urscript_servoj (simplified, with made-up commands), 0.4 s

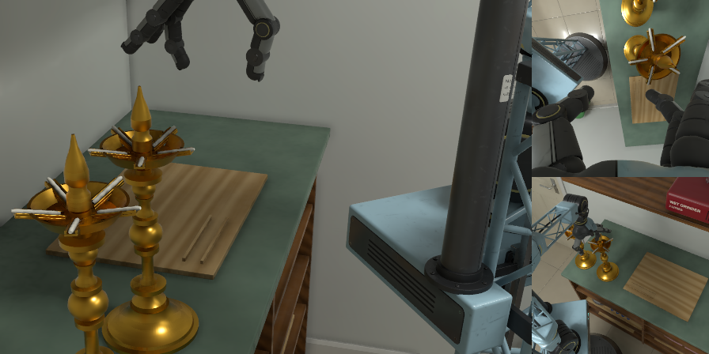R joints -39 -4 26 111 2 73 22, 243 427 465, 0 0 -100, 73 68 0, 90, tips 0 -58 176, 30 123 158, 0 55 178, -30 124 157. Torso joints 547. Base. Camera -689 796 756, 81 -39 -43, -42 -91 3
servoj([-0.6740, -0.0746, 0.4623, 1.9384, 0.0351, 1.2654, 0.3790])
rq_move(104)
set_thumb([0.000, -0.058, 0.176])
set_index([0.030, 0.123, 0.158])
set_middle([0.000, 0.055, 0.178])
set_ring([-0.030, 0.124, 0.157])
set_torso([0.547])
set_base([0.000, 0.000, 0.0000])

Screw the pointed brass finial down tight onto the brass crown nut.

halt
